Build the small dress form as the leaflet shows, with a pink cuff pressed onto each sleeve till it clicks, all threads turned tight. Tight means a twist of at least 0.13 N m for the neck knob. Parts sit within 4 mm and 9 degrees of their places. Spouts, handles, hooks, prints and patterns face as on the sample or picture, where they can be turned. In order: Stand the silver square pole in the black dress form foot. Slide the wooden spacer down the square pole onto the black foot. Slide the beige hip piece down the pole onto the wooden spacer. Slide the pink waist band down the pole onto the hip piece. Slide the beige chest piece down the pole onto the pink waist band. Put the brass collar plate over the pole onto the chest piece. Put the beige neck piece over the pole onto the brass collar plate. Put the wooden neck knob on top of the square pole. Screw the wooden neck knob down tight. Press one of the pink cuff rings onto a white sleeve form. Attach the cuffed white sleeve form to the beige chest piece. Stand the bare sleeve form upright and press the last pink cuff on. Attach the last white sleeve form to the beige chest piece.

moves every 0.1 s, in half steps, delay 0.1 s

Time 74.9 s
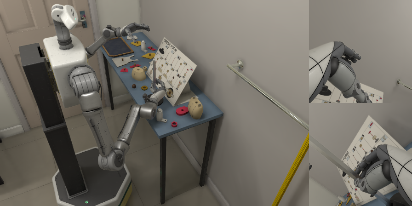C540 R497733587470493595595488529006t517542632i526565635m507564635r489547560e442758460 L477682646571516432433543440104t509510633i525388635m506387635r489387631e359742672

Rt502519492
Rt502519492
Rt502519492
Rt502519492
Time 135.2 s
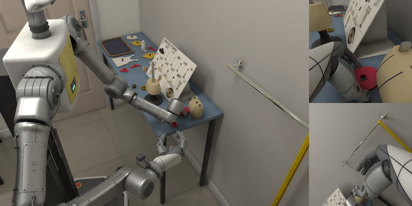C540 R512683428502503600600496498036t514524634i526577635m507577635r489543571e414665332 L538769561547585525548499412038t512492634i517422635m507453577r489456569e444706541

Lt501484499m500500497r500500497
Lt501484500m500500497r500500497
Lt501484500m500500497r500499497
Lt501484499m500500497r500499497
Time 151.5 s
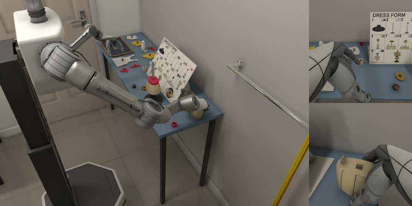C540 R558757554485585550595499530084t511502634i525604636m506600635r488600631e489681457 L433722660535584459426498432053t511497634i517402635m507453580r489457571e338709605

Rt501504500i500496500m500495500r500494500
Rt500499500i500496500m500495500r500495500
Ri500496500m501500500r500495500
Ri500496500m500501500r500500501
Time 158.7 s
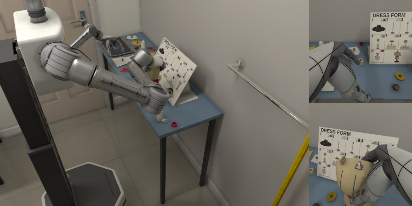C540 R494713592478585549591500541073t511504634i525594635m507595635r489592631e495673468 L433722660535584459426498432053t511497634i517402635m507453580r489457571e338708605

R498518497t498523499
Rt498523499
Rt498523499
Rt498523499
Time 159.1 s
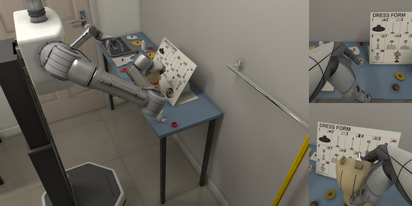C540 R494716592478585549591500541073t511504634i525594635m507595635r489592631e494674468 L433722660535584459426498432053t511497634i517402635m507453580r489457571e338708605

Rt498523499
R498500497t499511500i500494500m500497500r500498500
Rt500501500i500499500m500499500r500499500
Rt500499500i500501500m500501500r500501500
hold
Rt500500501i500501500m500501500r500502500
Rt500499500i500501500m500502500r500502500
R499498498t499496500i500506500m500505500r500505500
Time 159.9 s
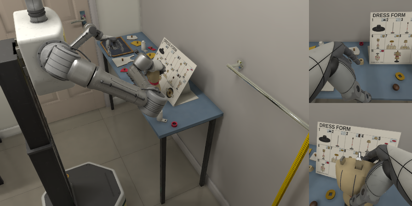C540 R494716592478585549591500541078t511502634i525595635m507596635r489594631e493675468 L433722660535584459426498432053t511497634i517402635m507453580r489457571e338708605

Ri500507500m500506500r500509500
Rt500499500
hold
R501494495t500498500i499504500m500504500r500505500
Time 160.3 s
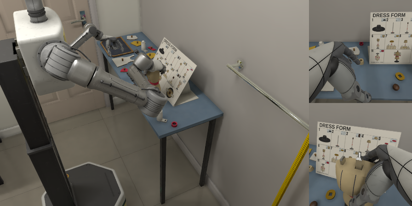C540 R494716592478585548591500541087t510499634i525602635m507602635r489603631e493675468 L433722660535584459426498432053t511497634i517402635m507453580r489457571e338708605

R503486489t499494500i499507500m500507500r500507500
R504476484
R507466480
R510456473
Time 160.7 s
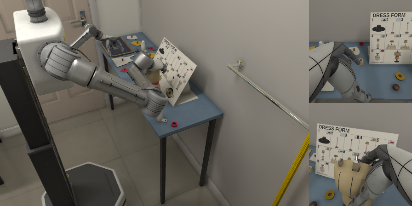C540 R495713590478585549591500541099t509493634i525609635m507609635r489609631e494673466 L433722660535584459426498432053t511497634i517402635m507453580r489457571e338708605

R512446470e524462474
R512442465e525456471
R513442464e522458471
R512450470e518464475
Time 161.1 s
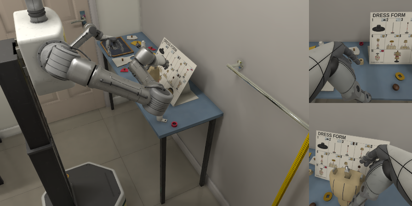C540 R498702584479585549591500541100t509493634i524609635m507609635r489610631e499667461 L433722660535584459426498432053t511497634i517402635m507453580r489457571e338709605

R507464480
R503480489
R500492493
hold
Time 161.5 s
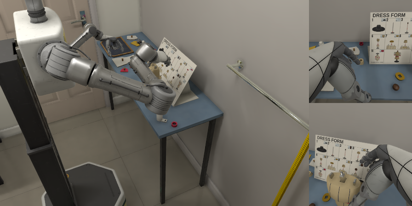C540 R499696580478585549591500541100t509493634i524609635m507609635r489610631e501661457 L433722660535584459426498432053t511497634i517402635m507453580r489457571e338709605

hold
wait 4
R500500496
hold
hold
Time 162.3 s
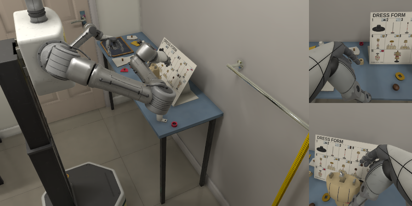C540 R500696580478585548591500541100t509493634i524609635m507609635r489610631e501661457 L433722660535584459426498432053t511497634i517402635m507453580r489457571e338709605

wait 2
Lt500503500i500496500
Lt499508500i500491500
Lt498511499i500488499
Lt499510499i500491499
hold
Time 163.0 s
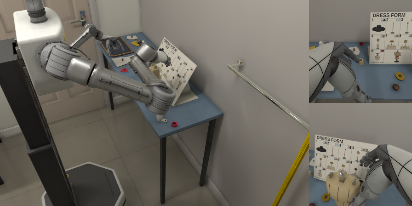C540 R500696580478585549591500541100t509493634i524609635m507609635r489610631e501661457 L433722660535584459426498432065t510504634i516392635m507453580r489457571e338709605

hold
hold
hold
R501504490502502499500 L507502491501500502500t501494501i500504501
R506512478503504498500 L518510483502502503500t502491501i500507501
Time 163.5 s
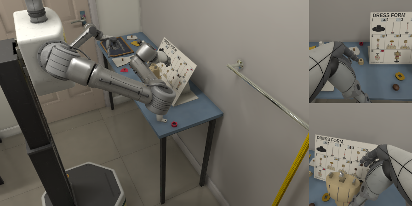C540 R500696580478585549591500541100t509493634i524609635m507609635r489610631e501661457 L433722660535584459426498432073t509510633i516389635m507453580r489457571e338709605

R512524458505508497500 L537520469506504506500t502489500i500509500
R521536441507514496500 L553530457507506508500t502490500i500506499
R527548428509518495500e467540433 L567538448511508510500t502490498
R528552423509518495500 L574542444513510511500t502490495i500505499
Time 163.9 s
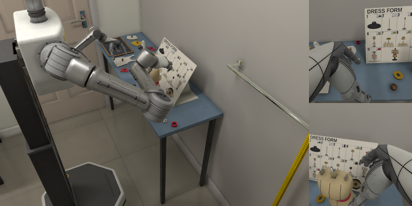C540 R503701573483584552594497535100t509493634i524609635m507609635r489610631e498667448 L440727655530587461425497434054t511498634i517401636m507453580r489457571e342710603

R529556420509518495500 L575544442513512511500t502492494i500507496
R527556421508520493500 L575544442515514510500t501495495i499510493
R526556419509520492500e443540432 L575544442518516510500t501498497i500504495
R527556421510520494500e443534436 L576544441520516509500t500499499i500501498
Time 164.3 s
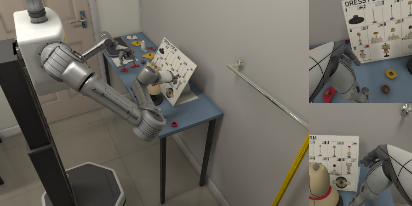C540 R511714555496580559598490520100t509493634i524609635m507609635r489610631e485678429 L458738642519593468419497442037t513486627i516412630m507453580r489457571e357714599

R524552427509516495500 L574544440521518508500t500496499i500503501r500500499
R522546436507516496500 L572546441523518507500t500500499i500501499r500500501
R516530456505512497500 L561548450519516505500t500499501i500502500r499500500
R508518474502508496500 L546550461515514502500t500495501i501506499m500500498r500500498
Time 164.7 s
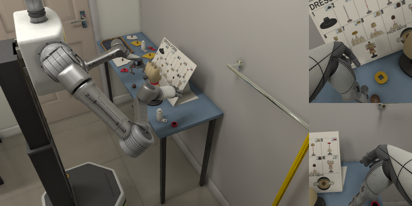C540 R516723542505577564599486509100t509493634i524609635m507609635r489610631e477682420 L472747632510597479413498451034t514483626i516414630m507453580r489457571e366715597

R503508489 L526542477t500490499i501511498m500500496r500500497
L508532490t500490499r500500497
L499516498t499506499i499494499m500500503r500500502
Li499490500
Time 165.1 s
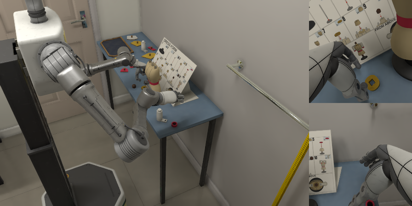C540 R518726538508576564599485505100t509493634i524609635m507609635r489610631e473684418 L479756627507599486410500457021t515476626i517423628m507453576r489457569e371715593

hold
hold
hold
R497498499 L497498499
R497496502
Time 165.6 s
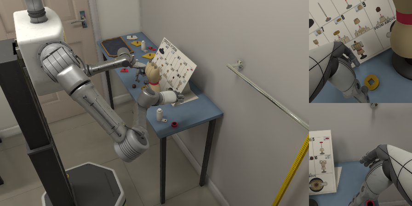C540 R518726538508576564599485505100t509493634i524609635m507609635r489610631e473684418 L479757627507599486410500457035t514485626i516413628m507453580r489457571e370716593

L496496500
hold
L498498501
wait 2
L499508498
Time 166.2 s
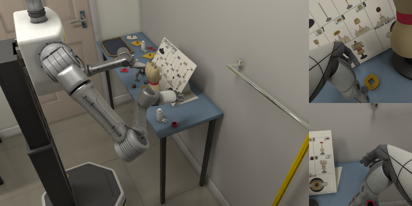C540 R518726539508576564599485505100t509493634i524609635m507609635r489610631e474684418 L479757627507599486410500457035t514485626i516413628m507453580r489457571e370716593

L499520498
L500538496501500502500
L500550493e498498508
L502548492e497496511
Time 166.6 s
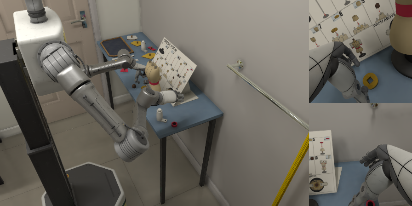C540 R517726539508576564599485505100t509493634i524609635m507609635r489610631e474684418 L479763626506599486410500457035t514485626i516413628m507453580r489457571e370716593

L500540496e501498502
L500530496e504500495
L500520496t501497498i500502498
L499512498t501494497i500505496
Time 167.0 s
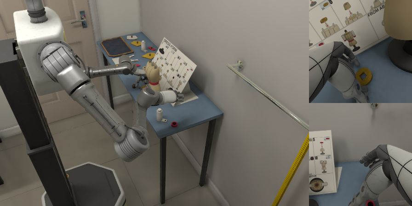C540 R518726539508576564599485505100t509493634i524609635m507609635r489610631e473684418 L479770625506599486410499457035t514485626i516413628m507453580r489457571e370715593

L497508499
L497508499t500498498i500505498
L499508498i500504499
Lt500499500i500505500
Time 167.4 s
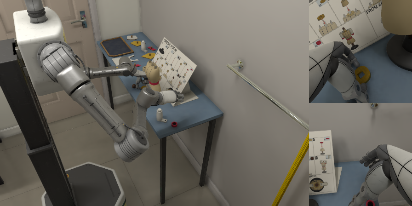C540 R517726538508576564599485505100t509493634i524609635m507609635r489610631e473684418 L479772625506599486410500457029t515481622i516418623m507453580r489457571e371716593

L497506499t501496501
Lt501495501i501504501
Li501504500
Lt500499500i500502500m500500499
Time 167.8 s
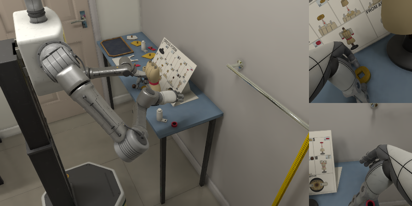C540 R517726538508576564599485505100t509493634i524609635m507609635r489610631e474684418 L479772625507599486410500457026t515480622i517422623m507453580r489457571e371716593

Lt500496499i500505498m500500497r500500498
Lt500492499i501508498m500500496r500500497
L497502499t500492499r500500497
L497496499t500491500i501508499m500500497r500500497
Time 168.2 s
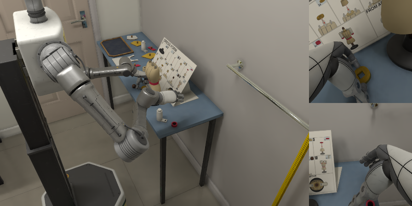C540 R518726538508576564599485505100t509493634i524609635m507609635r489610631e474684418 L479772625506599486410500457025t515480621i517424623m507453577r489457569e371716593

L497490499t500491499m500500497r500500497
L499484498
L497470499t500493499i501507498m500500497r500499497
L497454499t500495500i501504499m500500497r500499497
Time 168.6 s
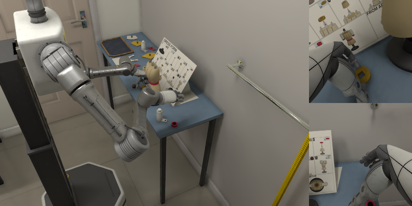C540 R518726539508576564599485505100t509493634i524609635m507609635r489610631e474684418 L479770625506599486410500457024t515479622i517424624m507453574r489456566e370716593

L499438498t500496500m500500497
L502426496t500495499m500499498r500499498
L504412491500502500500t500494498i500505498
L504400488t500493499i500506498m500499498r500499498
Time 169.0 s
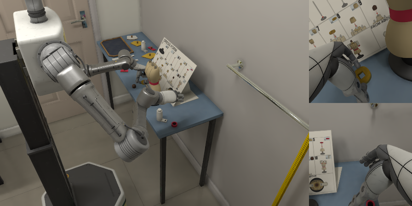C540 R518726539508576564599485505100t509493634i524609635m507609635r489610631e473684418 L480757624507599486410500457025t515479622i517423624m507453570r489455562e370715594

L506394487500504500500t501492499i501507498r500499499
L505394485t500492499i501508498r500499499
L505394485500504500500t500491498i501509497
L506392487500504500500t500491498
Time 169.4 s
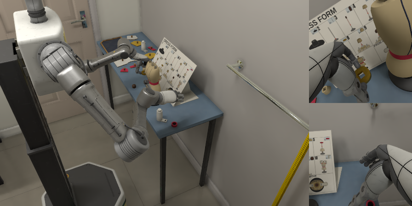C540 R518726539508576564599485505100t509493634i524609635m507609635r489610631e473684418 L481735621507599486409500459025t515479622i517424623m507452569r489454561e373714598

L506392487498504501500t500491498m500499499
L507394484498504501500
L508394482500504500500
L508392482500506500500
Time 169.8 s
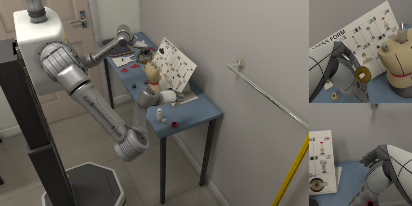C540 R518726539508576564599485505100t509493634i524609635m507609635r489610631e473684418 L483713618506599486408501461025t515479622i517424623m507451568r489454561e381711603

L509394480498506501500
L511396475499508503500
L517406462501510502500
L525420448500514500500
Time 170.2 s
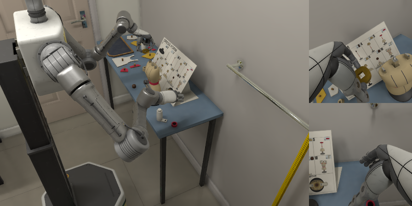C540 R518726539508576564599485505100t509493634i524609635m507609635r489610631e473684418 L485692614505599486406500465025t515479622i517424623m507451568r489454561e395705608

L534456428500520500500
L537492417501522502500
L533520427500518500500
L524532446497512499500
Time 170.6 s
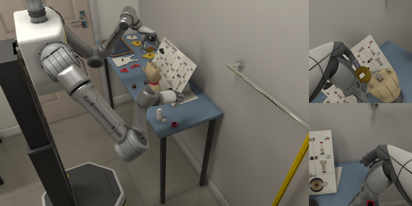C540 R518726539508576564599485505100t509493634i524609635m507609635r489610631e473684418 L493685599503599487402500478025t515479622i517424623m507451568r489454561e407700606

L511536472498506501500
L502530492500502500500
L497516499t500492499i501507499r500500499
Lt500495499i501505499
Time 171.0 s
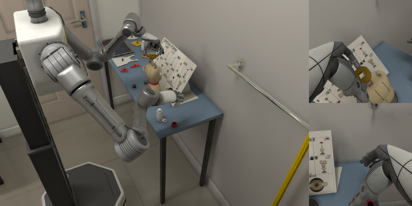C540 R518726538508576564599485505100t509493634i524609635m507609635r489610631e473684418 L496692593502599486402499482025t515479622i517424623m507451568r489454561e407701603

L496498500t500496499i500504499m500501502r500500501
Lt500496499m500501503r500501502
Lr500501503
L497504502497500499500m500500502
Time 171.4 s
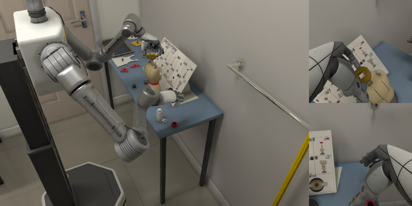C540 R518726538508576564599485505100t509493634i524609635m507609635r489610631e473684418 L495693593502599486402499482025t515479622i517423624m507452570r489454562e406702603

L496510500495500499500
L496516500495498499500
L496518500
L497518499
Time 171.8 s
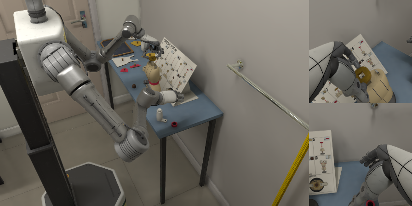C540 R518726539508576564599485505100t509493634i524609635m507609635r489610631e473684418 L495696593503598483402499481025t515479622i517423624m507452571r489455563e403704601

L497518499
L498520501
L498520501
L497522502498500501500
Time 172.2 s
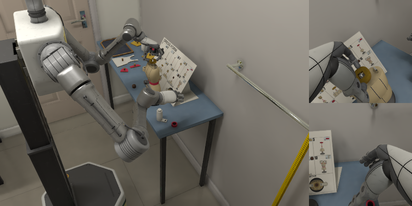C540 R518726538508576564599485505100t509493634i524609635m507609635r489610631e473684418 L495700593503598483402499481025t515479622i517423624m507452571r489455563e401705601

L498524501
L498522501
L498518501
L498510501
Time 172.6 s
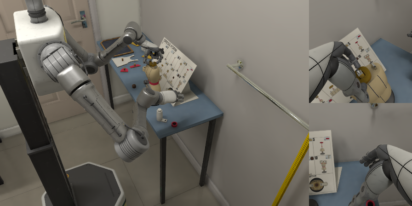C540 R518726539508576564599485505100t509493634i524609635m507609635r489610631e473684418 L495705593502598482402499482025t515479622i517423624m507452571r489455563e399706600

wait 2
Lt500496499i500503499
L497500499t500499500i500501500
Lt500501500i500499500
hold
Lt500501500i500499500
Lt500501500i500499500
Lt499503503i499497500
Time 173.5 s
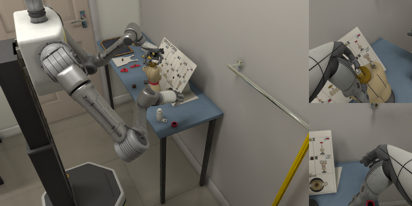C540 R518726538508576564599485505100t509493634i524609635m507609635r489610631e473684418 L495706593502598482402499481028t515481622i517422624m507452571r489455563e398707600

Li499496500
Li499495501m500501503r500501502
Li500497501m500501505r500501505
L497496502i500497502m500500506r500501506
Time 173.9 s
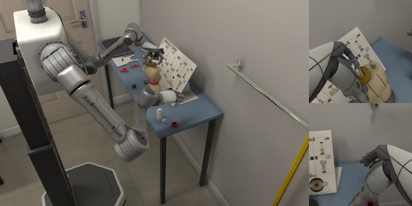C540 R518726539508576564599485505100t509493634i524609635m507609635r489610631e473684418 L495706593502598482402499481033t514484625i516417624m507453573r489455564e398707600

L497490502t499503502i500495505m500500505r500501505
L498480504t499505505i500494506
L497468507m500500502r500500502
L497458507r500500501
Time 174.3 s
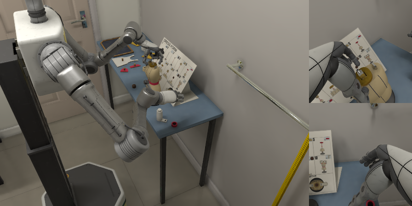C540 R518726538508576564599485505100t509493634i524609635m507609635r489610631e473684418 L495702594502598482402499481041t513488629i516410631m507453579r489456571e400706601

L496450509m500500501
L496446509
L497458507
L498472504
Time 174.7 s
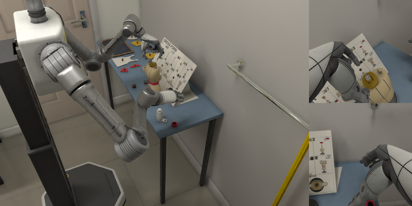C540 R518726539508576564599485505100t509493634i524609635m507609635r489610631e473684418 L495693595502598482402499481041t513488630i516410631m507453580r489456571e404703603

L498486504
hold
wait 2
Lt500501500i500499501m500500501
Lt499505502i502493503m499499512
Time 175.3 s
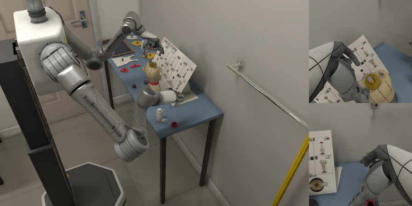C540 R518726539508576564599485505100t509493634i524609635m507609635r489610631e473684418 L495691596502598482402499482041t513489630i516409631m507453580r489456571e406701604

Lt498512504i505486504m499491533
Lt497517503i506482502m499461549
Lt498515501i506490502m501437539
Lm501454518
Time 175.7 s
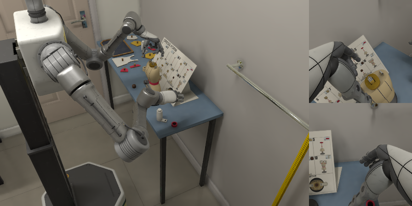C540 R518726538508576564599485505100t509493634i524609635m507609635r489610631e473684418 L495691596502598482402499482078t510504634i522391635m506429627r489456571e406701604

Li503498500m501473502
Lt500501500m501490500
hold
L496502505500498500500t501495501i500504501m500507500
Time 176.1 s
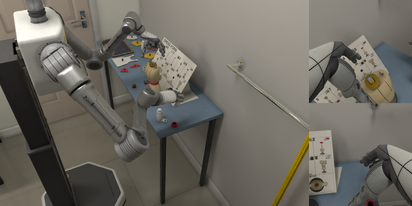C540 R518726538508576564599485505100t509493634i524609635m507609635r489610631e473684418 L495691596502598482402499482104t509510633i525388635m507388635r489456571e406701604

L493508516499494498500t501491501i500508501m500511500
L487520536498486497500t502490500i500510500m500511500
L478534557497478495500t502490500i500509499m500509500
L472548575494472494500t502491500i500509500m500509500
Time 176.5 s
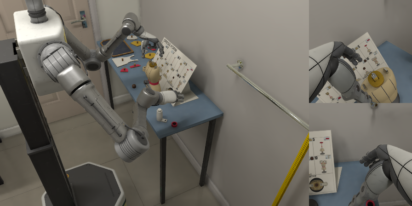C540 R518726538508576564599485505100t509493634i524609635m507609635r489610631e473684418 L493696603506598481404500472081t511498634i525400636m507401636r489456571e400704604

L470556586494468494500t502490500i500509500m500510500
L470558590496466493500t502491500i500510500m500505500
L471556587495464491500t501497500i500503500m500505500
L471556585495462491500t500497500i500503500
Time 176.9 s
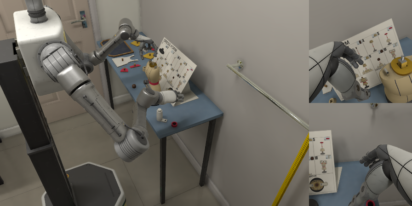C540 R517726539508576564599485505100t509493634i524609635m507609635r489610631e473684418 L488706619514597479412503453062t512488634i525410636m507410636r489456571e390708603

L472554582496462493500t500497500
L473552579496464493500t500499500i500501500
L475550575495462491500t500499500i500501500m500501500
L474548574495462491500
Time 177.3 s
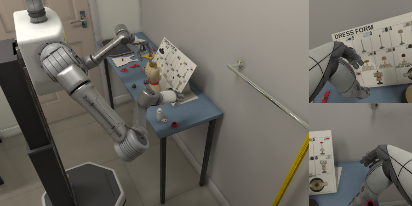C540 R518726539508576564599485505100t509493634i524609635m507609635r489610631e473684418 L483717636525595480428504431058t513486634i525411636m507412636r489456571e381712600

L474548574494462494500
L475552575494462494500e478502506
L474554578495462491500m500499500e477500512
L471554585495462491500
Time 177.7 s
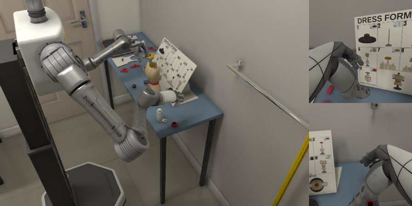C540 R518726539508576564599485505100t509493634i524609635m507609635r489610631e473684418 L477730654536592484452503412057t513486634i525412636m507413636r489456571e375714598

L471556587496464493500
L472558586496464493500
L474560585496466493500
L480560580496470493500
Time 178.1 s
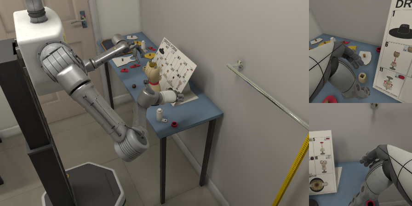C540 R517726539508576564599485505100t509493634i524609635m507609635r489610631e473684418 L472741671543590490473502404057t513486634i525412636m507412636r489456571e376714597

L486562571497472495500
L495554550498480497500
L506538522501490497500
L508522502
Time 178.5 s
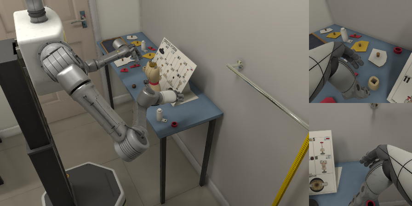C540 R518726539508576564599485505100t509493634i524609635m507609635r489610631e473684418 L470753684547588494489499401057t513486634i525412636m507412636r489456571e381712598

L505508497
hold
hold
L499498498
hold
